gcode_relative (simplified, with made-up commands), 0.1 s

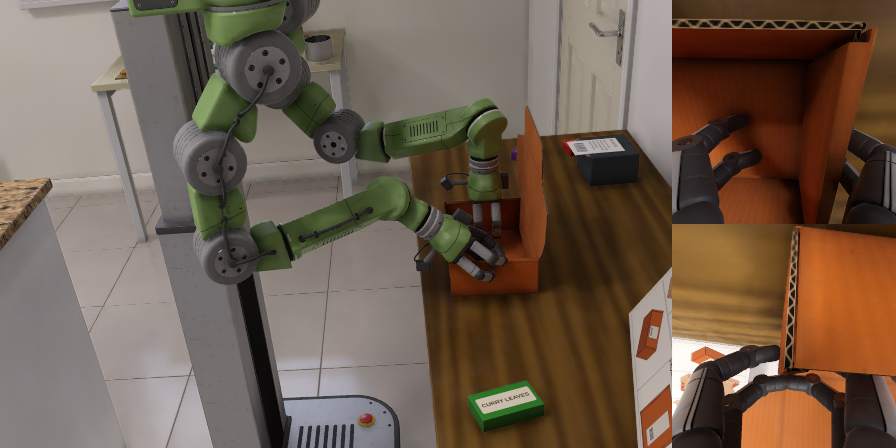R 452 -117 62, 78 -1 -62, -6 99 -9, 6, tips 18 -9 129, 18 13 127, -18 7 130, -18 -2 130. L 449 95 13, 1 -2 -100, 3 100 -2, 71, tips 19 39 139, 18 -48 143, -18 -31 131, -18 39 140. Base. Camera 295 -1319 849, -10 87 -49, 99 6 -11

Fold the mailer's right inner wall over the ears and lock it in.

T1 G91 G1 X-0.1 Y0.4 Z5.4 A0.0 B0.0 C0.0 S0.0
T1 M100 (thumb) 0.0 -4.6 2.0
T1 M100 (index) 0.0 4.0 2.5
T1 M100 (middle) 0.0 7.5 4.5
T1 M100 (ring) 0.0 -7.0 4.5
T2 G91 G1 X0.4 Y0.2 Z-0.2 A0.0 B0.0 C0.0 S71.2
